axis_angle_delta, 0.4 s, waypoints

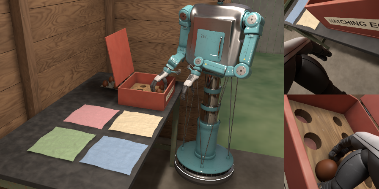R 334 -225 855, 0 0 -100, 87 -50 0, 62, tips 15 8 124, 21 86 125, 4 86 125. L 270 -30 863, -10 0 -99, -99 0 10, 96, tips 15 12 123, 21 -106 124, 4 -106 125. Base. Camera 1791 937 1618, -68 -62 -39, -68 74 1

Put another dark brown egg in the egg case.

right position: 0.0 -0.8 4.7; rotation: 0.16 0.07 0.98 0.5; gripper: 6.3; thumb: 0.0 -0.1 0.0; index: 0.0 0.0 0.0; middle: 0.0 0.0 0.0
left position: 0.0 0.0 0.0
base: 0.0 0.0 0.0
